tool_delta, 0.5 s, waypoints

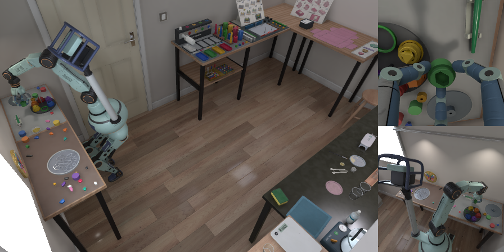R -1258 1312 1519, -4 99 -9, -100 -5 -2, 39, tips 0 -26 147, 24 14 146, -25 14 146. Base. Camera 1411, 1 71 70, 100 -1 0

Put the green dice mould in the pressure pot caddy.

R483397501505502461485t500506498i493495498m507496498 B500500500
